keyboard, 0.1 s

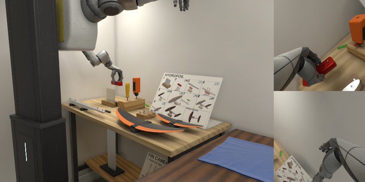R 239 -270 1291, 0 100 0, 56 0 83, 104, tips 9 -10 133, 25 112 135, 7 113 135, -11 113 131. L -155 220 1665, 0 100 0, -84 0 -55, 25, tips 15 -30 134, 25 -71 135, 7 -71 135, -12 -70 131. Base. Camera 391, 0 17 99, 100 0 0

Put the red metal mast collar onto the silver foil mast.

L> a17 r4 s7 q2 x15
